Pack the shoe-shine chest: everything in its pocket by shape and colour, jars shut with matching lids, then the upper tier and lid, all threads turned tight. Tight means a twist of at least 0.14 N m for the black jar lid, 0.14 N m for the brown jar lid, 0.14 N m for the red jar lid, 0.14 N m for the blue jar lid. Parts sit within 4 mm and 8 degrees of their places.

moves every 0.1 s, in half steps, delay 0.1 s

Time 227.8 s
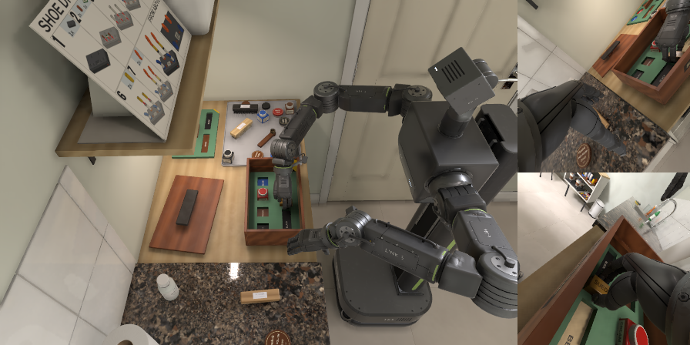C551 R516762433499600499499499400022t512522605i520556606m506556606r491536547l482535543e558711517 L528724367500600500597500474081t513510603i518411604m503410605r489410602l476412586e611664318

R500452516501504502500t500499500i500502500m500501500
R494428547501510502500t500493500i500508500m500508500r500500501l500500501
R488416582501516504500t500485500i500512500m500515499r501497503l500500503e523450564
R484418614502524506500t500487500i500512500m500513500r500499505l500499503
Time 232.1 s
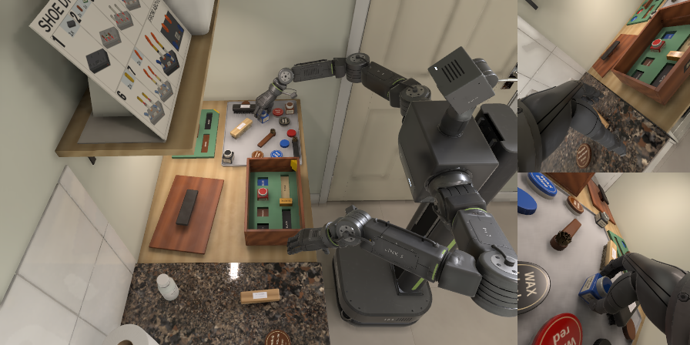C551 R496763551480598505423488437041t513512605i520566606m506567605r492534556l482533550e594709558 L528724368500600500597500474081t513510603i518411604m503410605r489410602l476412586e611664318

Rt500504500r500500499
R502494499t500502500i500499500m500499500
R501474498t501512498i499497499m500497499r500500499l500500499
R501448487501502502500t502520496i499493499m499494498r500500497l500500498
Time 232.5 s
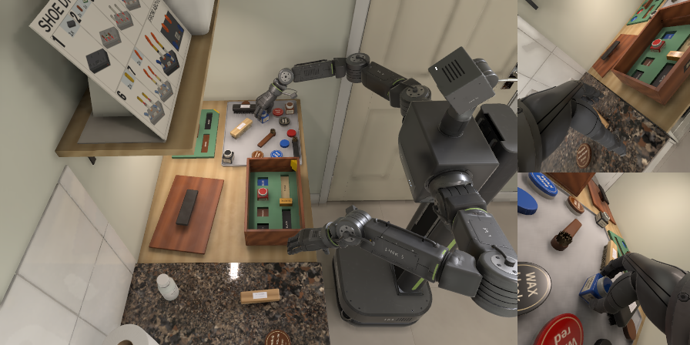C551 R496763551480598505423488437038t513514605i520564606m506565605r492534555l483533550e594709558 L528724368500600500597500474081t513510603i518411604m503410605r489410602l476412586e611664318

R501422454501510502500t502521495i499491498m499491497
R503410417502518501500t501521495i499488498m499489497l501500498
R504416379502526501500r500500498l501500498
R503430353503532503500r500500498
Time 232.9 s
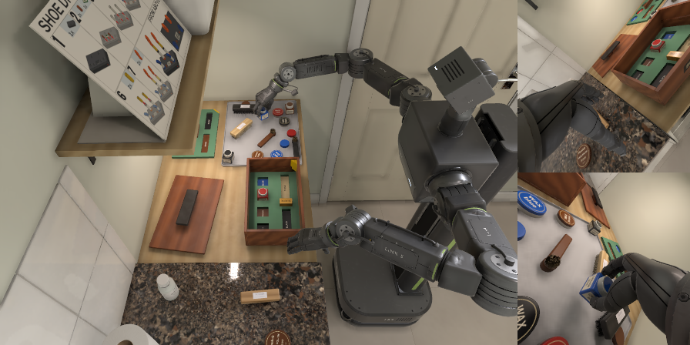C551 R496751543480598508420488442035t513517604i520564605m505564605r492534552l483533548e596705559 L528724368500600499597500474081t513510603i518411604m503410605r489410602l476412586e611664318

R502442338501534504500r500500498l500500498e467470486
R502448334502536506500
R502450334502536506500r500500498l500500498
R502450334502536508500
